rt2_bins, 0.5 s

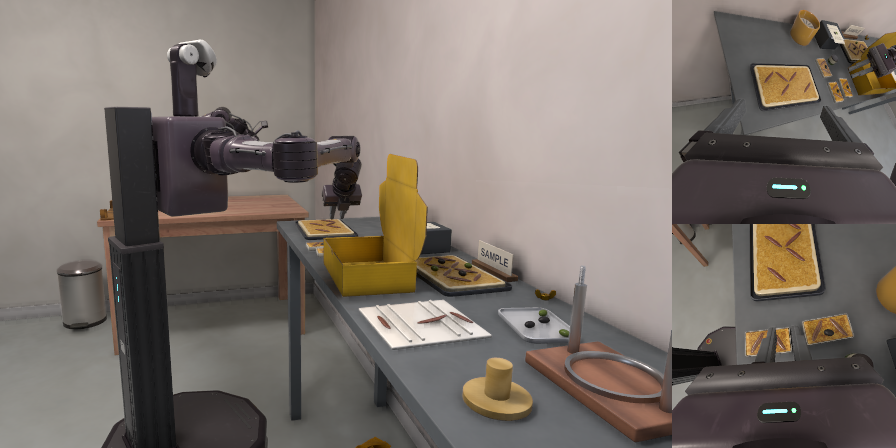R 441 -218 109, 27 61 -74, 91 -41 0, 21. L 470 226 233, 42 -66 -62, -65 -70 31, 110. Base. Camera -441 -1415 394, 58 79 -21, 81 -59 1

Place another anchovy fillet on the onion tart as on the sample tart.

0 96 38 143 129 127 64 206 128 128 128 128 128 128 0 128 128 128
